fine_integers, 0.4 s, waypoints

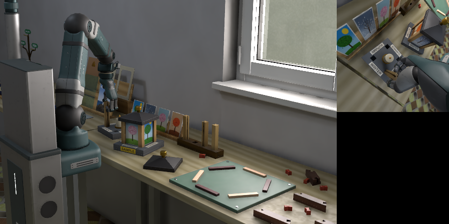R 403 315 123, -3 58 -82, -1 -82 -58, 15, tips 16 41 121, 23 70 97, 5 72 103. Base. Camera -761 -1630 710, 60 76 -26, 79 -62 1
40254,31461,12306,-25248,62,460,1489,1627,4084,12139,2303,6964,9743,469,7182,10313,0,0,0

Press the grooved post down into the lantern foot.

40268,31483,12286,-25294,66,464,2977,1537,2650,12479,2303,7072,9743,469,7290,10314,31,0,10
